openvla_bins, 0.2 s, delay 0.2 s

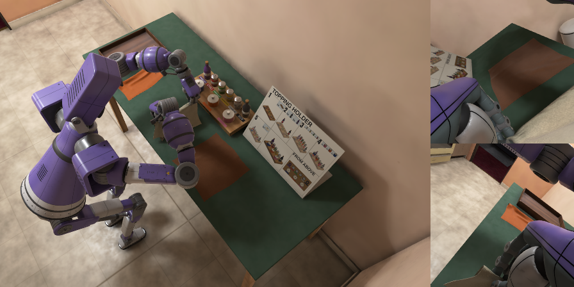R -261 -109 1527, 1 52 86, -62 -67 41, 0, tips 16 35 123, 23 51 123, 6 45 125, -10 43 56. L -113 -198 1579, 2 53 85, -61 -66 43, 0, tips 16 -31 123, 23 -47 124, 6 -43 124, -10 -43 56. Base. Camera 1367, -1 -52 -85

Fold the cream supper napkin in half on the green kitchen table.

122 125 139 129 128 128 0 128 128 128 128 128 128 128 128 128 128 128 128 122 126 139 128 128 128 0 128 128 128 128 128 128 128 128 128 128 128 128 128 128 128
